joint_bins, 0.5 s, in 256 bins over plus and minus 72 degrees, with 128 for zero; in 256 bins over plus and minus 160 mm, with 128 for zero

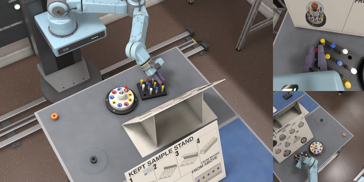R joints -65 92 -92 103 117 80 89, 689 238 67, 75 29 -60, 36 -93 0, 10. Torso joints 487. Camera 1476 -425 1445, -47 32 -82, 52 85 3

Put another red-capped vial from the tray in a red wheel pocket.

129 115 120 133 110 134 127 0 128
